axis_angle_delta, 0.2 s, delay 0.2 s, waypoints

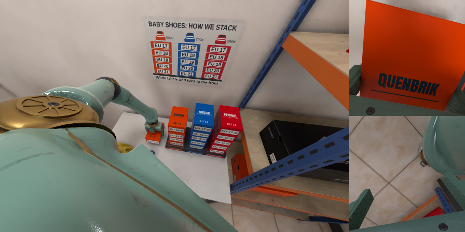R 26 -310 561, 0 0 -100, 1 100 0, 110. L 334 446 771, 0 0 -100, 51 -86 1, 98. Base. Head 41 50. Camera 86 50 1507, 48 42 -77, 65 -76 0

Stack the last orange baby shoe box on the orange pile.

right rotation: 0.77 0.51 -0.39 0.2
left position: 0.1 -0.1 0.8; rotation: -0.02 -0.01 -1.00 0.5; gripper: 9.4
base: 0.0 0.0 0.0
